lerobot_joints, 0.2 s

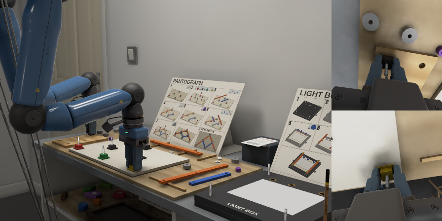R joints 7 -21 123 0 -102 -6, 305 -243 871, 0 0 -100, -1 -100 0, 28. L joints 12 6 97 0 -103 -12, 465 297 872, 0 0 -100, -1 -100 0, 21. Torso joints 752. Base. Camera -429 -1256 1248, 64 75 -16, 76 -65 -1
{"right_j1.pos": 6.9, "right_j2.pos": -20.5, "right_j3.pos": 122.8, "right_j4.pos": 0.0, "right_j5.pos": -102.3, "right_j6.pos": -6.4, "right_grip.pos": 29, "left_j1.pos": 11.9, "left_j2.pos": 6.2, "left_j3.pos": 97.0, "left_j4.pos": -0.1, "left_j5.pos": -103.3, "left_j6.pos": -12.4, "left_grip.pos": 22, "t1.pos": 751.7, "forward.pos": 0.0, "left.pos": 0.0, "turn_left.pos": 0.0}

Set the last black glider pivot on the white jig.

{"right_j1.pos": 6.9, "right_j2.pos": -20.2, "right_j3.pos": 125.3, "right_j4.pos": 0.0, "right_j5.pos": -105.0, "right_j6.pos": -6.4, "right_grip.pos": 29, "left_j1.pos": 11.4, "left_j2.pos": 6.3, "left_j3.pos": 99.4, "left_j4.pos": -0.1, "left_j5.pos": -105.8, "left_j6.pos": -11.9, "left_grip.pos": 0, "t1.pos": 751.7, "forward.pos": 0.1, "left.pos": 0.0, "turn_left.pos": 0.0}
